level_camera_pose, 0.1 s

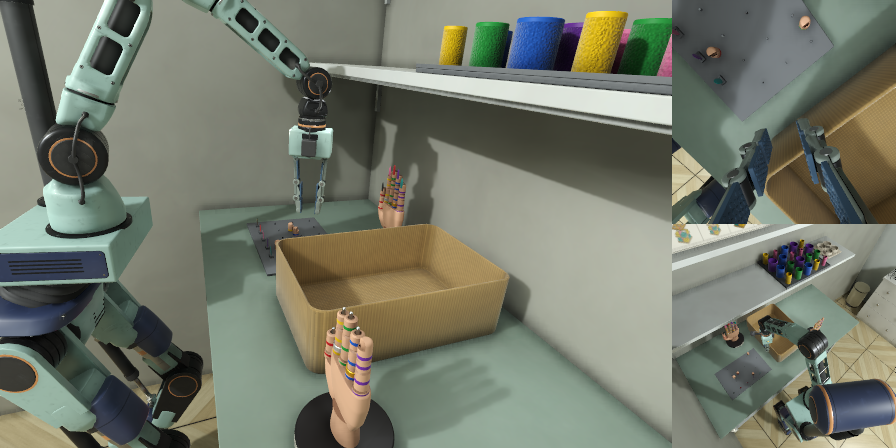R -49 328 893, -1 100 -1, 100 1 -6, 32. Base. Camera 531, 2 39 92, 100 -6 0
R488582473499600499600501494032 B500500500

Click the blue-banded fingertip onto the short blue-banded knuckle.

R485589487499600499599501489032
